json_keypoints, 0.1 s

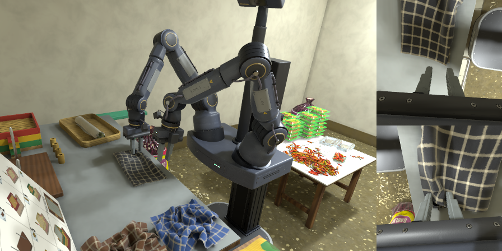R 428 -211 803, 0 0 -100, 100 1 0, 26. L 422 9 873, 17 0 -99, -99 0 -17, 26. Base. Camera 904 759 1390, -57 -72 -39, -80 59 7
{"right": {"points": [428.0, -211.8, 922.9, 405.1, -211.5, 802.9, 451.1, -211.1, 803.0]}, "left": {"points": [401.9, 8.3, 991.5, 399.7, 8.8, 869.3, 445.0, 8.9, 877.2]}, "base": [0.0, 0.0, 0.000]}

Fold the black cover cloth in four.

{"right": {"points": [428.2, -211.7, 923.3, 406.8, -211.4, 803.3, 449.6, -211.1, 803.3]}, "left": {"points": [401.9, 8.3, 991.5, 399.7, 8.7, 869.3, 445.0, 8.8, 877.2]}, "base": [0.1, -0.1, 0.000]}
